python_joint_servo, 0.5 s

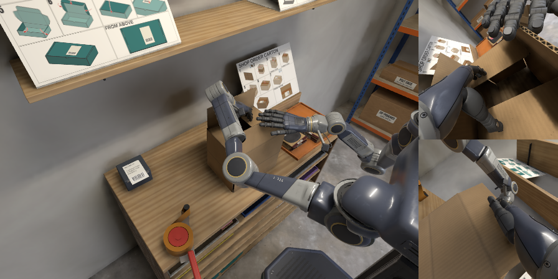R joints 48 28 -71 121 38 -46 -20, 481 -3 250, 62 36 -70, 35 67 66, 31, tips 56 104 74, 28 145 95, 4 155 100, -18 145 97, -40 123 85. L joints 12 83 -58 40 95 -89 -64, 613 48 233, 0 -1 -100, 1 100 -1, 96, tips 13 18 119, 21 -111 120, 3 -116 119, -12 -116 116, -28 -113 96. Torso joints 600. Base. Camera 74 648 932, 55 -45 -70, -63 -78 0
right.servo_j([0.844, 0.494, -1.235, 2.120, 0.655, -0.797, -0.349])
right.gripper.move(0.031)
right.move_thumb(0.056, 0.104, 0.074)
right.move_index(0.028, 0.145, 0.095)
right.move_middle(0.004, 0.155, 0.100)
right.move_ring(-0.018, 0.145, 0.097)
right.move_little(-0.040, 0.123, 0.085)
left.servo_j([0.213, 1.453, -1.014, 0.701, 1.662, -1.547, -1.125])
left.gripper.move(0.096)
left.move_thumb(0.013, 0.018, 0.119)
left.move_index(0.021, -0.111, 0.120)
left.move_middle(0.003, -0.116, 0.119)
left.move_ring(-0.012, -0.116, 0.116)
left.move_little(-0.028, -0.113, 0.096)
torso.move(0.600)
base.move(0.000, 0.000, 0.000)

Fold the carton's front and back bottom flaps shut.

right.servo_j([1.001, 0.419, -1.429, 1.957, 0.760, -0.528, -0.649])
right.gripper.move(0.028)
right.move_index(0.026, 0.142, 0.097)
right.move_middle(0.004, 0.153, 0.102)
right.move_little(-0.040, 0.122, 0.087)
left.servo_j([0.213, 1.448, -1.016, 0.695, 1.661, -1.548, -1.131])
left.move_thumb(0.016, 0.019, 0.119)
left.move_index(0.021, -0.113, 0.119)
left.move_middle(0.004, -0.115, 0.120)
